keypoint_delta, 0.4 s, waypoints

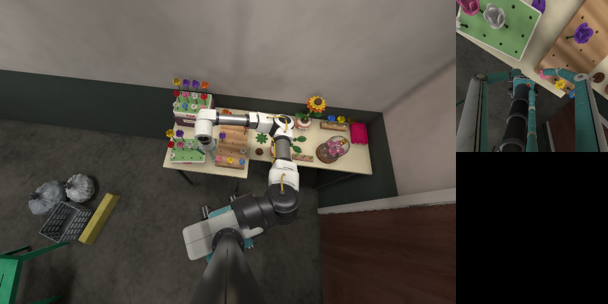R -107 990 368, 0 100 1, 100 0 -5, 55, tips 0 -34 200, 30 17 199, -29 17 199. Base. Camera 1177, 0 93 36, 100 0 0

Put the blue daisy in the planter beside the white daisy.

R668521477523507468515491546t500500500i500500500m500500500 B500500500
